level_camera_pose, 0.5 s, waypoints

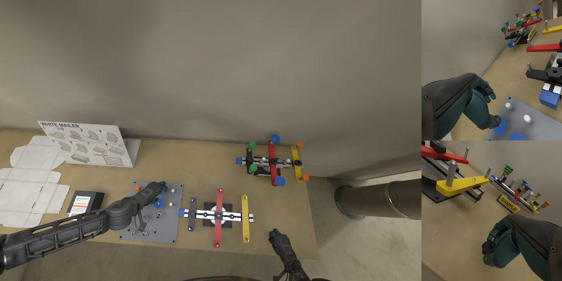R 309 895 -147, 1 100 1, -1 -1 100, 27, tips 15 24 125, 24 67 126, 7 66 125, -10 40 58. L -242 777 60, 0 100 0, -53 0 -85, 37, tips 15 -21 124, 24 -73 126, 6 -73 125, -10 -40 66. Base. Camera 1796, 0 92 40, 100 0 0
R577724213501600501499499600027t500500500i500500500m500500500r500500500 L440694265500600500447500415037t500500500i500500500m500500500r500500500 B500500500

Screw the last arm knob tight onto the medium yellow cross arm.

R571716218501600501461499592013t501513497i499493498m500495498r500501498 Li500499499
